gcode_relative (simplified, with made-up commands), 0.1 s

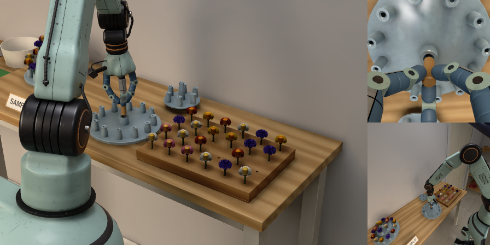R 390 201 939, 3 -2 -100, 64 77 1, 10, tips 0 -12 146, 11 6 146, -13 7 146. Base. Camera -748 -852 1713, 70 52 -48, 59 -81 -1

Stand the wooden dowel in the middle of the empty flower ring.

G91 G1 X0.7 Y-0.5 Z-2.8 A0.0 B0.0 C0.0 S0.0
